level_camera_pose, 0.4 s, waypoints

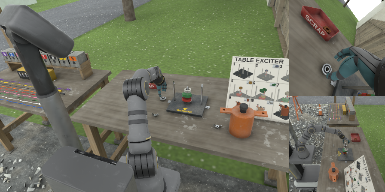R 23 658 1036, 0 100 0, 42 0 91, 51, tips 13 7 105, 20 71 105, 5 71 105. Base. Camera 1532, -7 54 84, 99 13 0
R506665509500600500542500591051t500500500i500500500m500500500 B500500500

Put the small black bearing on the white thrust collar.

R506675508500600501542499591052m500499500
